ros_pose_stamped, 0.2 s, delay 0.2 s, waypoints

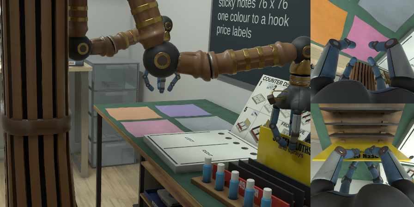R 606 -440 154, 0 0 -100, 58 82 0, 27, tips 0 -22 179, 24 0 179, 0 24 179, -24 0 179. L 470 330 178, 0 0 -100, 97 -26 0, 60, tips 0 40 179, 40 0 179, 0 -40 179, -40 0 179. Base. Camera -239 -1459 548, 35 91 -23, 94 -35 4
right_pose: {position: {x: 0.6061, y: -0.4404, z: 0.1537}, orientation: {x: -0.304, y: -0.953, z: 0.002, w: 0.001}}
right_gripper: {position: 0.0270}
right_thumb: {thumb_x: 0.0000, thumb_y: -0.0223, thumb_z: 0.1789}
right_index: {index_x: 0.0243, index_y: -0.0001, index_z: 0.1786}
right_middle: {middle_x: 0.0000, middle_y: 0.0243, middle_z: 0.1786}
right_ring: {ring_x: -0.0243, ring_y: -0.0001, ring_z: 0.1786}
left_pose: {position: {x: 0.4700, y: 0.3304, z: 0.1783}, orientation: {x: -0.794, y: -0.608, z: -0.001, w: 0.000}}
left_gripper: {position: 0.0600}
left_thumb: {thumb_x: 0.0000, thumb_y: 0.0398, thumb_z: 0.1788}
left_index: {index_x: 0.0395, index_y: 0.0000, index_z: 0.1788}
left_middle: {middle_x: 0.0000, middle_y: -0.0398, middle_z: 0.1788}
left_ring: {ring_x: -0.0395, ring_y: 0.0000, ring_z: 0.1788}
base: {forward: 0.0000, left: 0.0000, turn_left: 0.000}

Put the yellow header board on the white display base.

right_pose: {position: {x: 0.6059, y: -0.4414, z: 0.1537}, orientation: {x: -0.301, y: -0.954, z: 0.001, w: -0.002}}
right_gripper: {position: 0.0126}
right_thumb: {thumb_x: 0.0000, thumb_y: -0.0142, thumb_z: 0.1789}
right_index: {index_x: 0.0170, index_y: -0.0001, index_z: 0.1787}
right_middle: {middle_x: 0.0000, middle_y: 0.0170, middle_z: 0.1787}
right_ring: {ring_x: -0.0170, ring_y: -0.0001, ring_z: 0.1787}
left_pose: {position: {x: 0.4704, y: 0.3309, z: 0.1789}, orientation: {x: -0.794, y: -0.608, z: 0.000, w: 0.004}}
left_gripper: {position: 0.0603}
left_index: {index_x: 0.0399, index_y: 0.0000, index_z: 0.1793}
left_middle: {middle_x: 0.0000, middle_y: -0.0401, middle_z: 0.1793}
left_ring: {ring_x: -0.0399, ring_y: 0.0000, ring_z: 0.1793}
base: {forward: 0.0002, left: 0.0003, turn_left: 0.000}
